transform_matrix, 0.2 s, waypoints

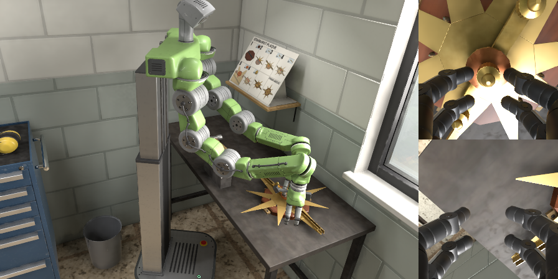R 521 -368 940, 0 0 -100, 18 98 0, 38, tips 18 -27 146, 18 27 146, -18 27 147, -18 -26 146. L 556 -132 885, 0 0 -100, 51 86 0, 32, tips 18 24 147, 18 -24 147, -18 -24 147, -18 24 146. Base. Camera 240 -1457 1864, -5 88 -48, 100 8 5
right matrix: -0.984 0.180 -0.003 0.521 0.180 0.984 0.001 -0.368 0.003 0.001 -1.000 0.940; gripper: 0.038; thumb: 0.018 -0.027 0.146; index: 0.018 0.027 0.146; middle: -0.018 0.027 0.147; ring: -0.018 -0.026 0.146
left matrix: -0.863 0.506 -0.004 0.556 0.506 0.863 -0.003 -0.132 0.002 -0.005 -1.000 0.885; gripper: 0.032; thumb: 0.018 0.024 0.147; index: 0.018 -0.024 0.147; middle: -0.018 -0.024 0.147; ring: -0.018 0.024 0.146
base: 0.000 0.000 0.000

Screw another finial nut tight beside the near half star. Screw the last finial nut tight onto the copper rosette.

right matrix: -0.984 0.181 -0.003 0.521 0.181 0.984 0.001 -0.368 0.003 0.000 -1.000 0.940; thumb: 0.019 -0.027 0.146; middle: -0.018 0.027 0.146
left matrix: -1.000 0.007 -0.003 0.559 0.007 1.000 -0.004 -0.123 0.003 -0.004 -1.000 0.885; middle: -0.018 -0.023 0.146
